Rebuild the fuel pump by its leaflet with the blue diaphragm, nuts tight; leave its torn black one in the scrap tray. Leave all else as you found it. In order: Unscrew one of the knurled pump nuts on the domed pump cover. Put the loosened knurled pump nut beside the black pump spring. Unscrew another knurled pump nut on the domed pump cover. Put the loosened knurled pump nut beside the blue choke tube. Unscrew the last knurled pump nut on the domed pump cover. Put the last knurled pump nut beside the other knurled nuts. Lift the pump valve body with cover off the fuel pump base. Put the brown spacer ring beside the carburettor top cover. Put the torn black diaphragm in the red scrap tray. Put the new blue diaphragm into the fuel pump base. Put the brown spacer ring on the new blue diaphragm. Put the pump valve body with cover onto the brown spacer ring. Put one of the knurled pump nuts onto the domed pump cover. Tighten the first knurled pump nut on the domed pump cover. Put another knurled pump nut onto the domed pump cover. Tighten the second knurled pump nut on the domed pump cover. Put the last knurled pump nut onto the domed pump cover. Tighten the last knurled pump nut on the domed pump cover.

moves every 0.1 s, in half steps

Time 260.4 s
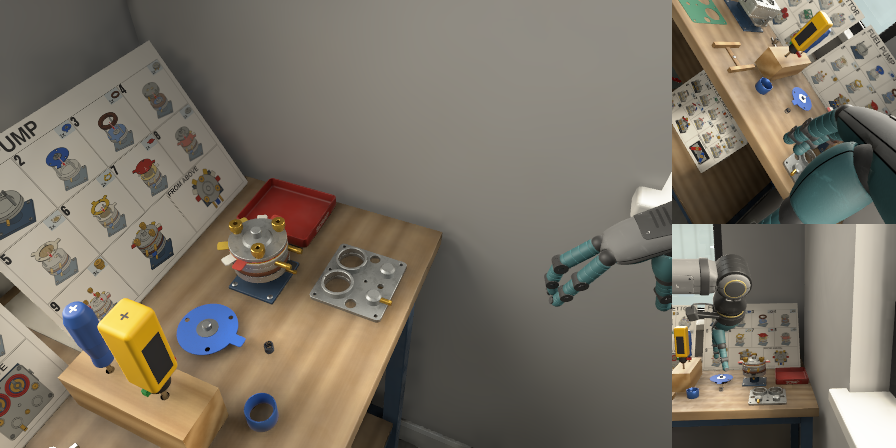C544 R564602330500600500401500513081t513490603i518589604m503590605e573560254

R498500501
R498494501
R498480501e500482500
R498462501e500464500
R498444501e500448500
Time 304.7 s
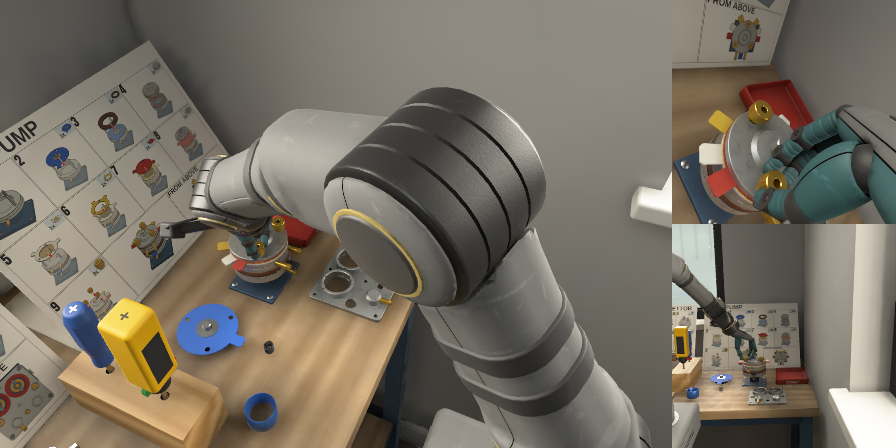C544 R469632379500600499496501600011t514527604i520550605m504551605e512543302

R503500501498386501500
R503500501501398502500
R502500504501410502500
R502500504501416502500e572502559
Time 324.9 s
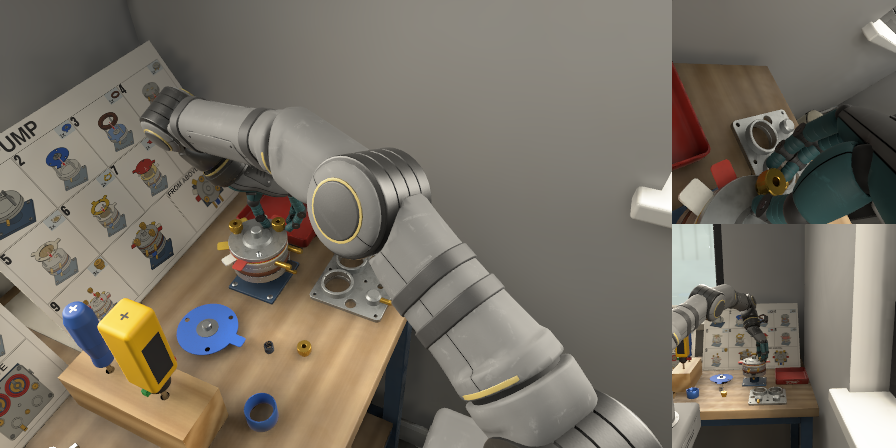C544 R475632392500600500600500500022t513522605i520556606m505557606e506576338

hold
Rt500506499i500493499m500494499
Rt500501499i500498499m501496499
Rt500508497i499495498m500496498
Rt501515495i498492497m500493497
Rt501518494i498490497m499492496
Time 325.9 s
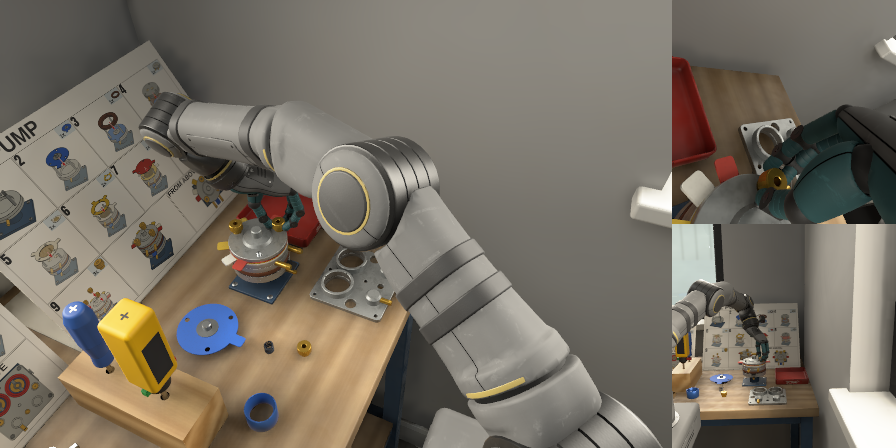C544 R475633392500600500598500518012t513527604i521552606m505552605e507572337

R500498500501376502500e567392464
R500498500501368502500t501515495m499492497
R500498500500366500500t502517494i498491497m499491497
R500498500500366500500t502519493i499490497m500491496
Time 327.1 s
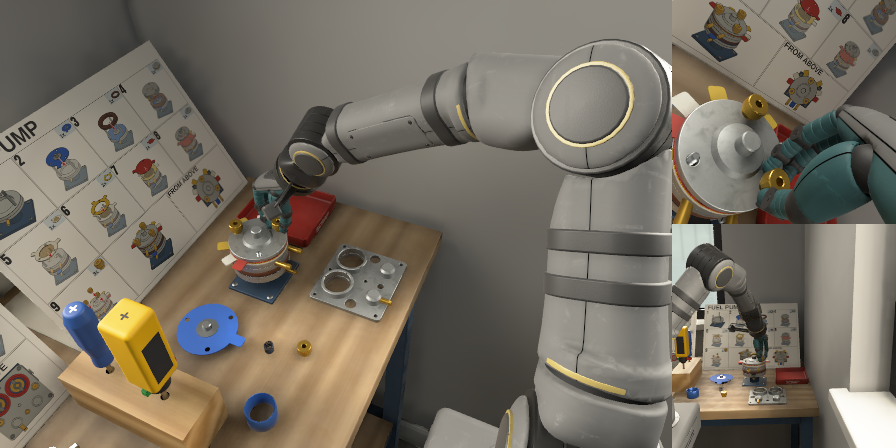C544 R475633392503600499426503567011t512528604i521550605m505552605e548551331

R497494504501366506500
R497494504499364507500e567678590
R497496504498364505500
R498498501497364504500
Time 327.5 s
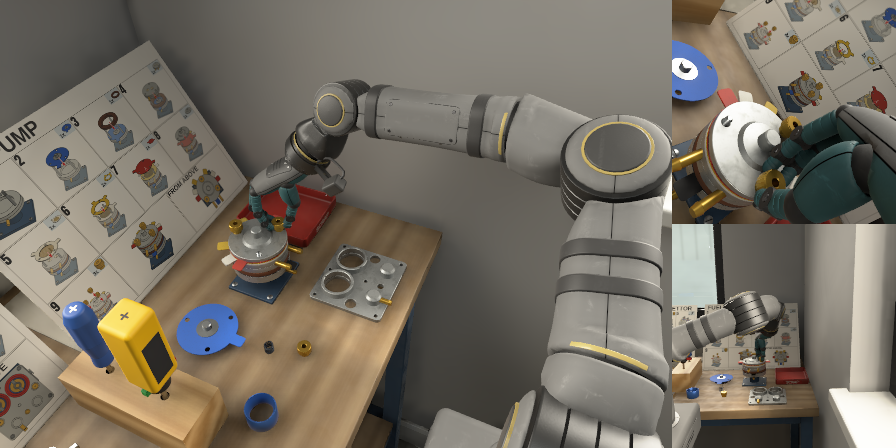C544 R475632393501600501400501499011t514527605i521550605m506550605e562577346

R497500499497364504500
R497500499496364502500
R497500499496364502500
R496500497497388499500i497490496m499493497
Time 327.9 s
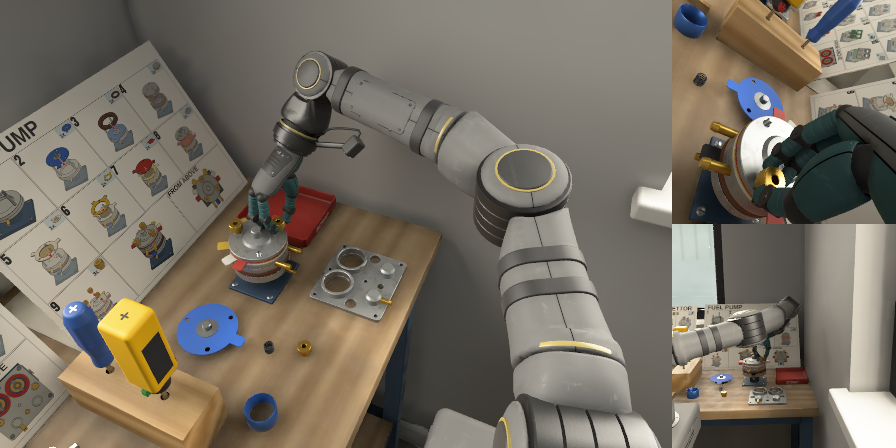C544 R475632393500600501428501431011t515528604i521552606m505550605e545589353

R497500495497428499500
Ri497487495
hold
hold
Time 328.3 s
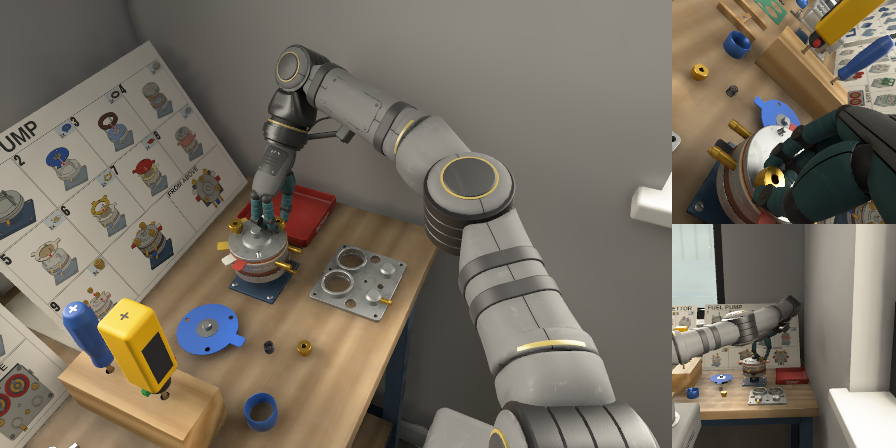C544 R475632393499600501445500417010t516528604i520552606m504548604e532591353

Rt498518493m501496498
Rt498514495i498490497m500497499
R500500496497502499500t499505498i499497499m500499499
R500498496497512499500t501500500i500501500m499500500
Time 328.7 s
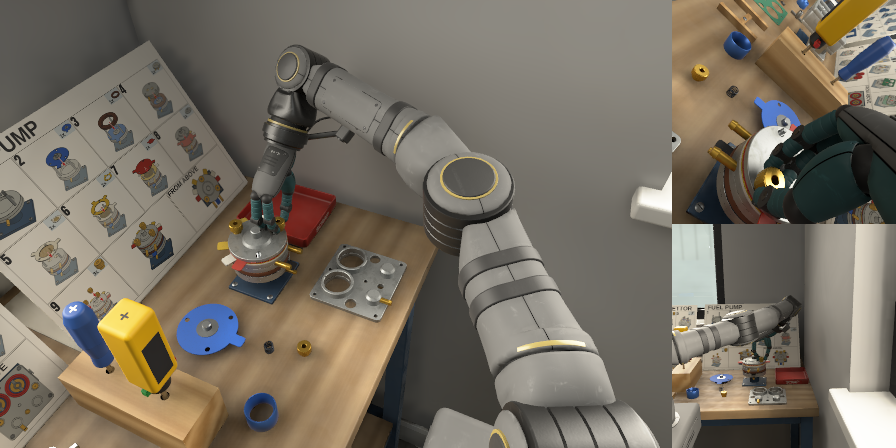C544 R475632393499600501445500417011t515527604i520553606m504548605e532591353

R499498498497544499500t501499500i500501500m500501500e565500507
R499498498499580498500t500499500i500502500m500502500
R499498498499614498500t500499500i500503500m500504500
R501498497499634498500t500498500i500504500m500505500
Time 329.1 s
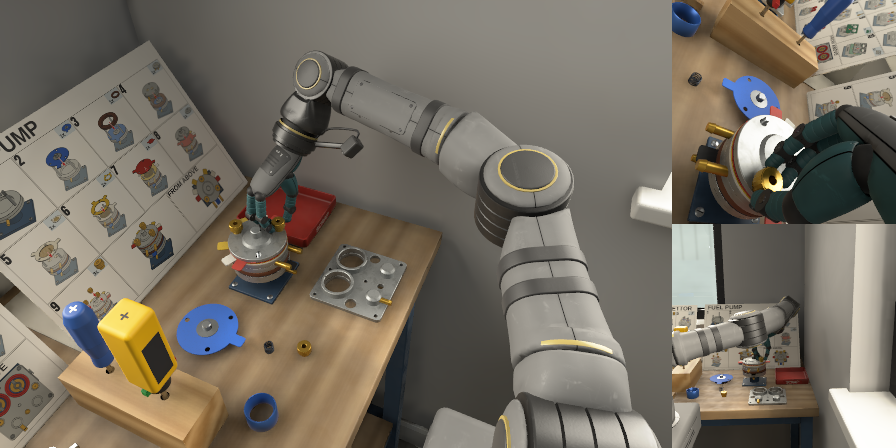C544 R475632393501600501415501448017t515524605i520556606m504551605e546590353

R500498496498646501500t500498500i500503500e630426456
R500500496499650503500i500501500
R500500496499650503500
R500504496499650503500
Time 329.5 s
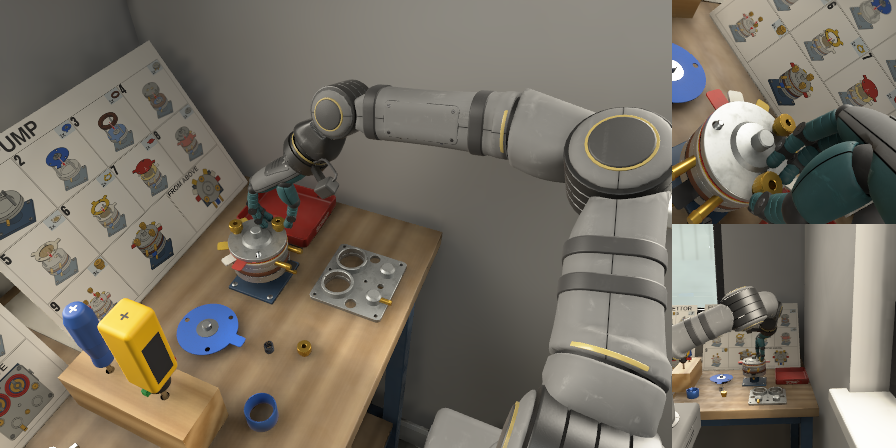C544 R475632393502600501404502527021t515522605i520557606m504554605e562574345

R500506496498648501500
R502506499500646500500t499500500m500501500e352346385
R504500503501646502500i500501500
R505498506503648501500
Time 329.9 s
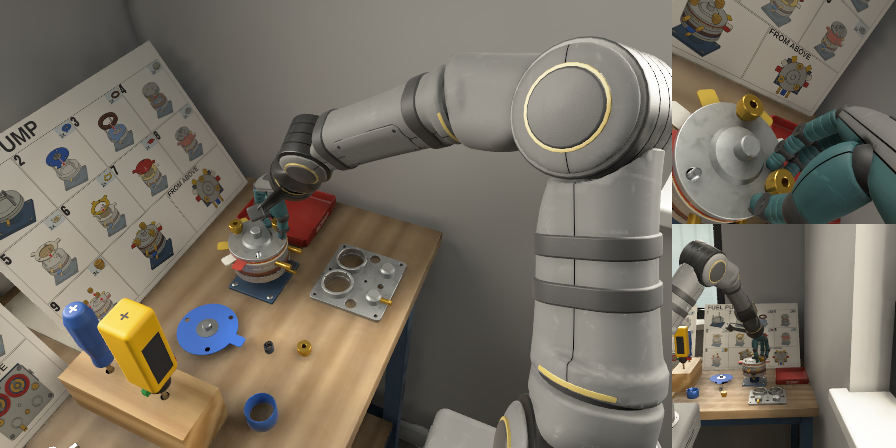C544 R475634391501600497453503588021t514522605i520555605m504556605e543549329

R503490507504650500500
R502490508505652497500i500502501e406518503
R499492507507652497500e413542531
R499496503505652496500i500499500m501500500e412562544
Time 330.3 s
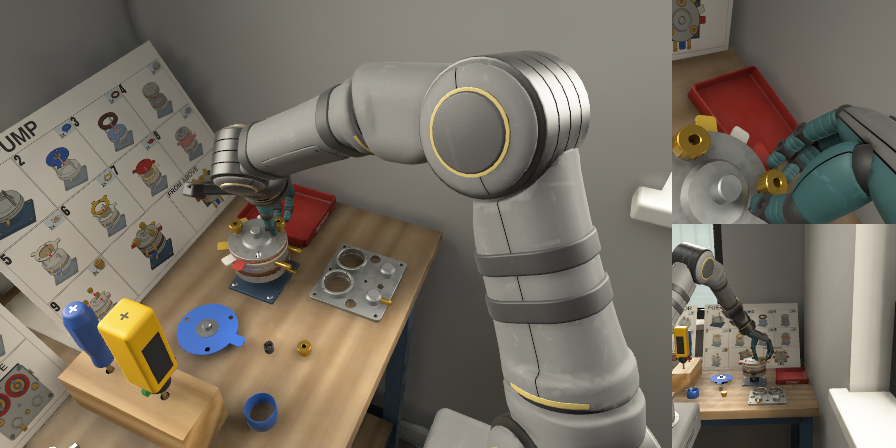C544 R475632393499600499534502594022t514522605i520558606m504555605e527549326

R498498501504652494500t499500500
R499498498500652496500m501501500
R498498496500652496500
R498500496500646496500
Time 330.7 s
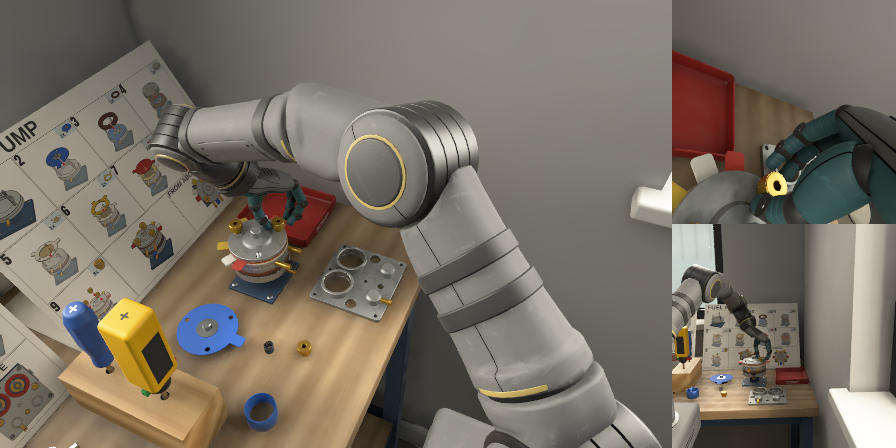C544 R475632393499600500593501537022t513522605i520556606m506556605e513562333

R500500496500608496500
hold
R500500496t499500500
hold
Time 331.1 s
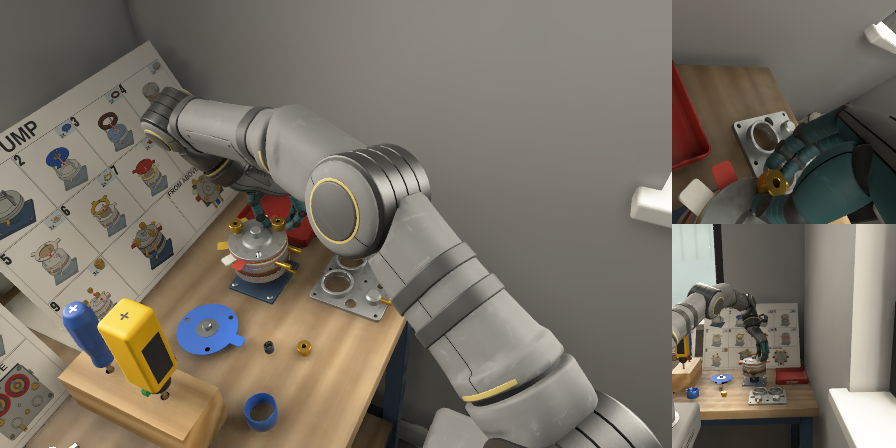C544 R475632392500600500600500501022t513522605i520556606m506556605e506575337

hold
hold
R500498500500500500500t500506500i500494500m500495500
hold
Rt500506500i500494500m500495500
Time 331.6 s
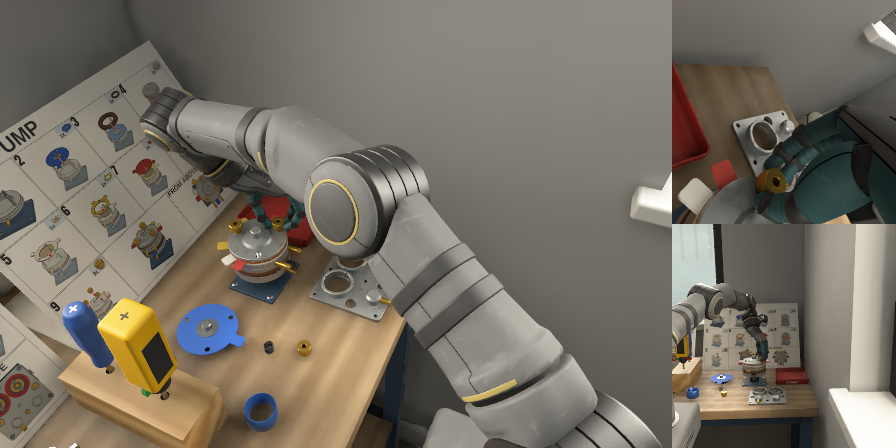C544 R475632392500600500600500501015t513525605i520553606m506553605e505575337

Rt500501499i500498499m500495500
Rt500505499i499496499m500499500
Rt501511497i499494498m499497498
Rt502516495i498492498m499495497
Ri499492497m500494497
R500500500500482500500t501516495i498491497m500494497e513484500
R501500502500442500500
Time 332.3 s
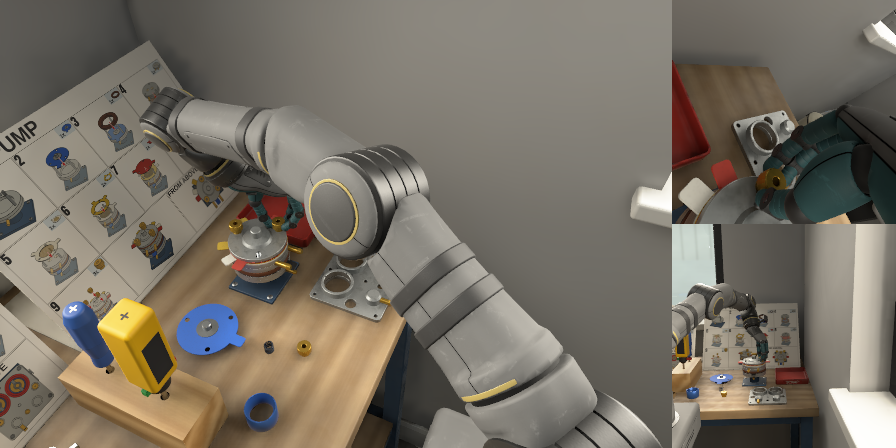C544 R475632392500600500600500502011t513527605i520551606m505551605e506575337

R501498502500404500500i498491497
R500498500501378502500m500493498
R500498500499370503500t502517494i499490497m500493497e573398458
R500498500498366501500t503517494i499491497
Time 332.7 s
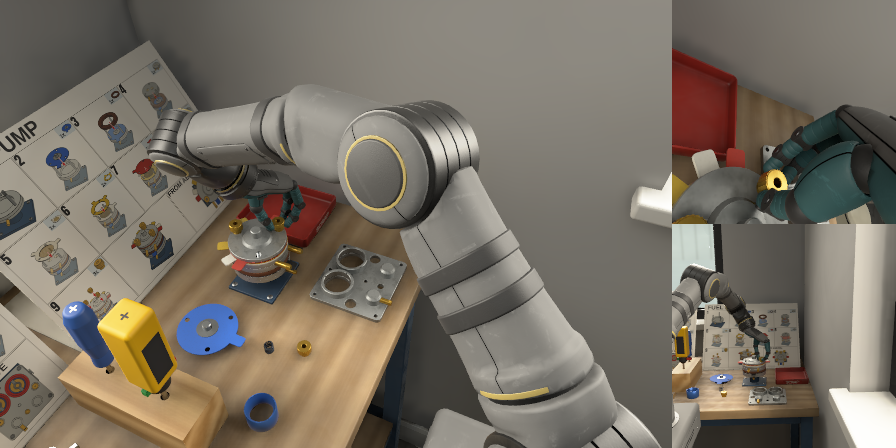C544 R475632393500600500582500557011t511527605i520550606m505551605e515560332

R500498500500366500500
R500498500500366500500
R500498500501366502500e578448465
R500500500499366503500
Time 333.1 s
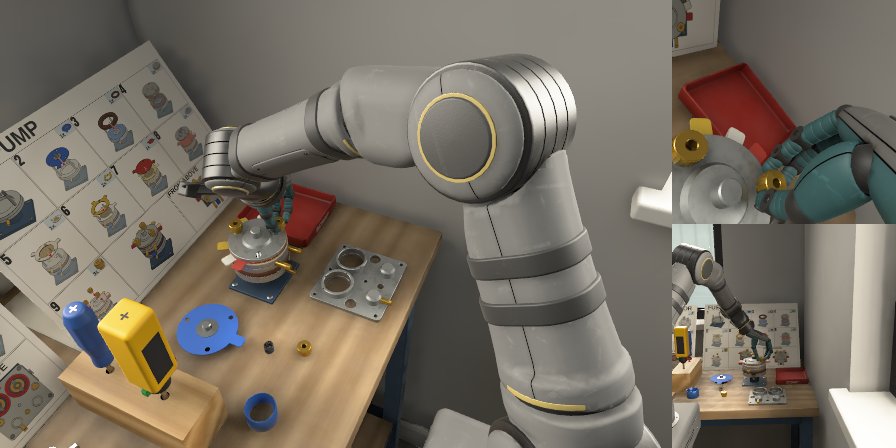C544 R475632393500600500521500598011t512527605i520550605m505551605e527548325

R499500498499366503500
R497500499498366501500
R497502499499366503500e627544561
R496500502500366504500
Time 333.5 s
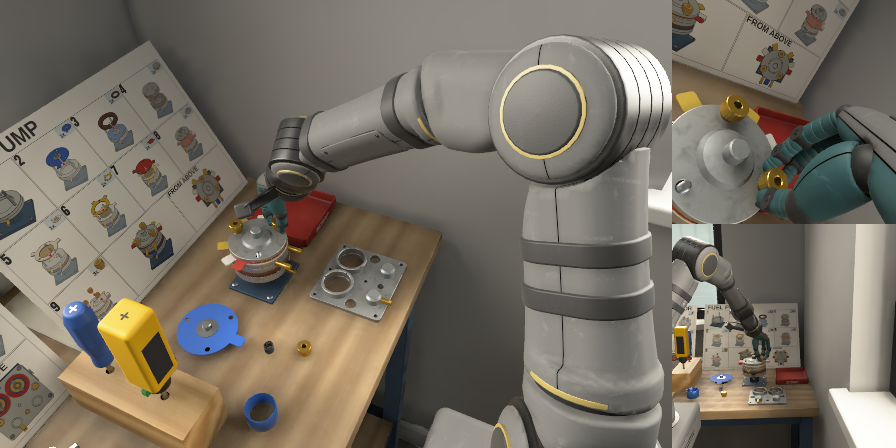C544 R475633392502600499449502586011t512528604i521551606m505552605e541547327

R496496502501366506500
R497492504501366506500
R497494504499366507500
R499496503498366505500
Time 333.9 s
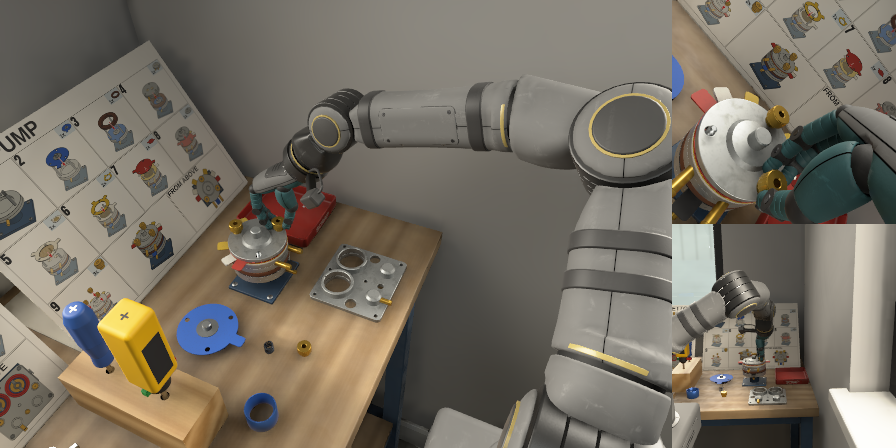C544 R475632392502600501404502528011t512527605i520550605m505551604e562569343

R498498501495364504500
R498498501496364502500e410604554
R497500499496364502500
R499500498496364502500
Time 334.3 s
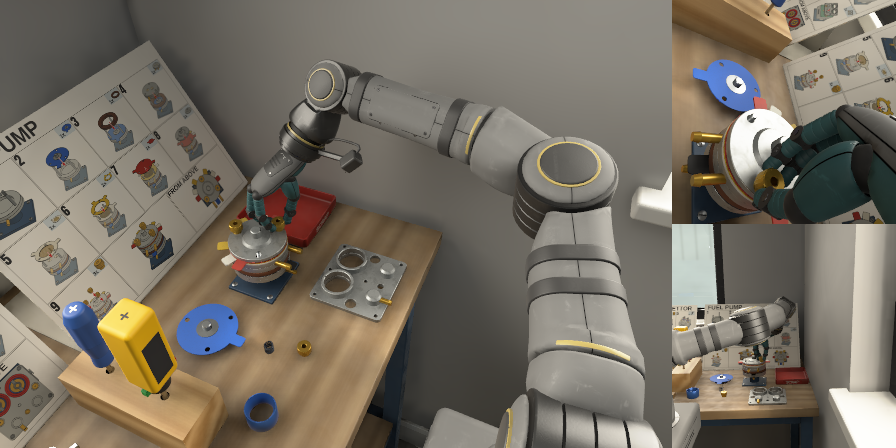C544 R475632393501600502411502455011t514527605i521551606m505550604e552587352

R498500496496384500500
R498500496496424500500i497489496m499494498
R500500496496462500500
hold
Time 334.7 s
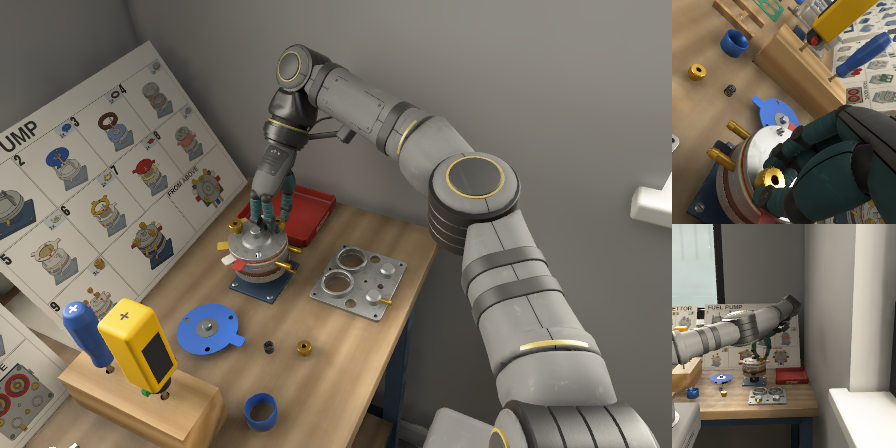C544 R475632393499600501444500417011t515528605i520552606m505550605e533591353

hold
Rt498517494m501495498
Rt498513495i499491497m500496498
R499500498499504498500t499505498i500496499m500498499
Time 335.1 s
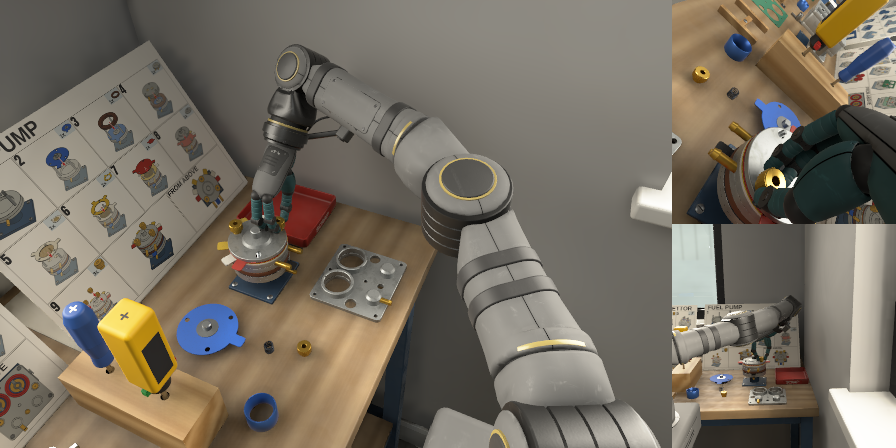C544 R475632393499600500445500416011t514527605i520552606m505550605e532592353

R499498498499512498500t501500500i500501500m499500500
R497498499499542498500t501499500i499502500m500501500
R498498501500578500500t501499500i499503500m500502500
R498498501500612500500t501499500i500503500m500503500e647472492
